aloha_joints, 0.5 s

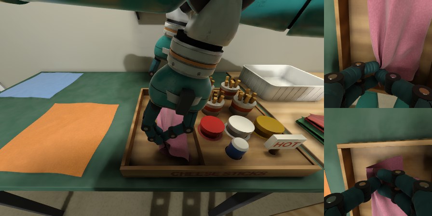R joints 71 19 -48 63 -114 87 -42, 541 1 79, 1 22 -98, -1 -98 -22, 0, tips 0 -5 143, 12 7 145, -12 6 145. L joints 81 21 -78 101 -105 99 5, 340 -2 75, 1 22 -98, 0 -98 -22, 0, tips 0 5 143, 12 -6 145, -12 -6 145. Torso joints 486. Base. Head 0 40. Camera 193 0 273, 76 0 -64, 0 -100 0
[1.417, 0.369, -1.369, 1.755, -1.827, 1.719, 0.092, 0.00, 0.000, 0.005, 0.143, 0.012, -0.006, 0.145, -0.012, -0.006, 0.145, 1.237, 0.331, -0.833, 1.093, -1.989, 1.522, -0.727, 0.00, 0.000, -0.005, 0.143, 0.012, 0.007, 0.145, -0.012, 0.006, 0.145, 0.486, 0.000, 0.000, 0.000, 0.001, 0.700]

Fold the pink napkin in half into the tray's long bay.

[1.459, 0.378, -1.476, 1.740, -1.791, 1.730, 0.102, 0.00, 0.000, -0.006, 0.137, 0.012, 0.003, 0.141, -0.012, 0.003, 0.141, 1.196, 0.291, -0.801, 1.054, -1.970, 1.409, -0.772, 0.00, 0.000, 0.005, 0.138, 0.012, -0.002, 0.141, -0.012, -0.003, 0.141, 0.486, 0.000, 0.000, 0.000, -0.001, 0.700]
